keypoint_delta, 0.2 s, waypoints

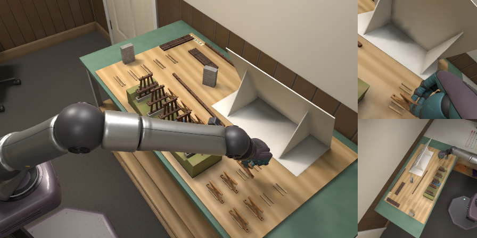R 214 769 509, 0 100 0, 81 0 58, 2, tips 15 38 125, 20 56 125, 3 54 123, -10 40 66, -21 39 59. Base. Camera 861, 0 74 67, 100 0 0

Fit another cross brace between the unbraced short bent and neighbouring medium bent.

R486463516504500502497500497t500509497i500496499m501495498r500500500l500500500 B500500500
